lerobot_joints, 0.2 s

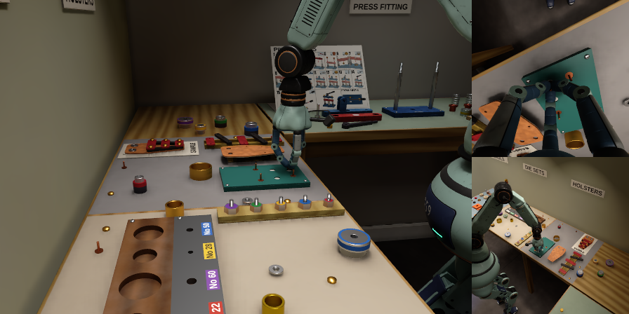R joints 22 27 121 7 25 -78, 365 -156 36, 0 0 -100, 64 77 0, 0, tips 0 -8 146, 7 4 146, -7 4 147. Torso joints 272. Base. Camera 378 782 379, 12 -93 -33, -99 -13 0
{"j1.pos": 21.8, "j2.pos": 26.7, "j3.pos": 121.1, "j4.pos": 7.1, "j5.pos": 24.7, "j6.pos": -78.2, "grip.pos": 0, "thumb_x.pos": 0.0, "thumb_y.pos": -7.9, "thumb_z.pos": 146.2, "index_x.pos": 7.3, "index_y.pos": 4.4, "index_z.pos": 146.4, "middle_x.pos": -6.9, "middle_y.pos": 4.1, "middle_z.pos": 146.8, "t1.pos": 272.1, "forward.pos": 0.0, "left.pos": 0.0, "turn_left.pos": 0.0}

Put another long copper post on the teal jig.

{"j1.pos": 21.8, "j2.pos": 27.0, "j3.pos": 120.9, "j4.pos": 7.2, "j5.pos": 24.6, "j6.pos": -78.3, "grip.pos": 0, "thumb_x.pos": 0.0, "thumb_y.pos": -4.1, "thumb_z.pos": 144.3, "index_x.pos": 2.2, "index_y.pos": 0.9, "index_z.pos": 143.4, "middle_x.pos": -1.6, "middle_y.pos": 1.2, "middle_z.pos": 143.8, "t1.pos": 272.1, "forward.pos": 0.0, "left.pos": -0.1, "turn_left.pos": 0.0}
